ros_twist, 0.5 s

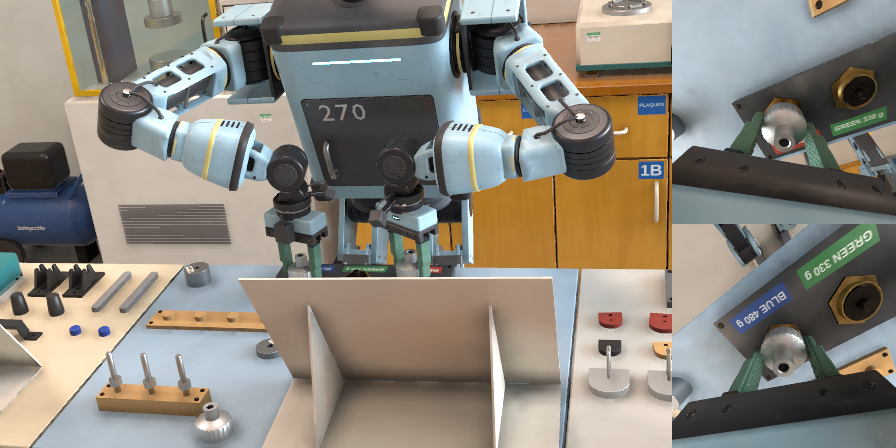R 329 -100 41, 0 -1 -100, 34 94 -1, 55. L 326 110 53, -1 0 -100, -58 -82 0, 55. Base. Camera 1873 501 862, -87 -29 -41, -27 96 -12

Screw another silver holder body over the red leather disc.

right_twist: {linear: {x: 0.000, y: 0.000, z: 0.000}, angular: {x: 0.00, y: 0.00, z: 0.00}}
right_gripper: {position: 0.045}
left_twist: {linear: {x: 0.000, y: 0.000, z: -0.019}, angular: {x: 0.00, y: 0.00, z: 0.00}}
left_gripper: {position: 0.045}
cmd_vel: {linear: {x: 0.000, y: 0.000}, angular: {z: 0.000}}
